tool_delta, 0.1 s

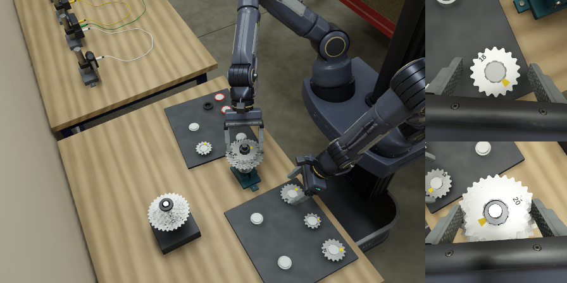R 22 961 728, 0 82 -58, -100 0 0, 91. L 170 1065 630, -54 84 1, 3 0 100, 86. Base. Camera 1123, -6 78 62, 100 8 0

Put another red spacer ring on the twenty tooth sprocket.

R513502470499500502493 L500500500 B500500500
